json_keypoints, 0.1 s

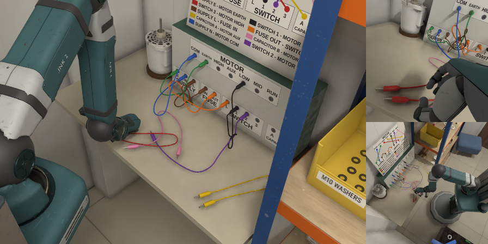R 509 8 841, 21 35 -91, 85 -52 0, 11, tips 18 29 106, 17 66 108, 7 44 75. Base. Camera -258 -393 1717, 69 19 -70, 27 -96 1
{"arm": {"points": [483.2, -33.6, 950.3, 495.6, 16.3, 840.8, 522.2, 0.0, 840.8], "thumb": [17.7, 28.5, 106.4], "index": [17.5, 65.8, 108.0], "middle": [6.6, 43.6, 74.6]}, "base": [0.0, 0.0, 0.000]}

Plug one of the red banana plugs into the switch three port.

{"arm": {"points": [492.2, -13.5, 940.3, 502.4, 36.8, 830.7, 529.5, 21.8, 830.7], "thumb": [17.6, 29.2, 107.0], "index": [17.5, 65.8, 107.9], "middle": [6.6, 43.7, 74.7]}, "base": [-0.1, 0.0, -0.001]}
